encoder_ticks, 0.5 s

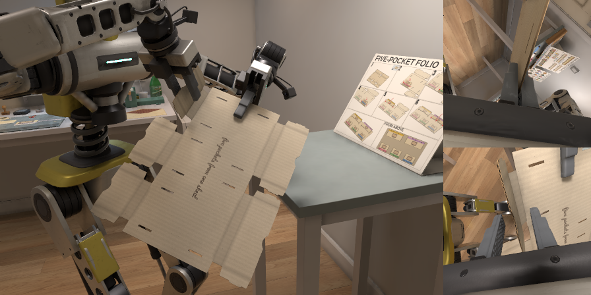R joints 99 34 -77 122 112 -70 -5, 300 16 1056, -10 53 -85, 99 10 -5, 36. L joints 36 51 -27 121 -75 71 81, 379 98 997, 5 -85 -53, 49 -44 75, 1. Torso joints 371. Camera 817 -555 1191, -57 75 -33, 81 59 -6
3175,2439,1177,3438,3325,1255,1988,36,2456,2634,1745,3428,1190,2852,2967,1,371

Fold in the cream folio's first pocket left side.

3233,2425,1220,3382,3403,1200,1979,36,2454,2635,1748,3426,1193,2852,2962,0,371
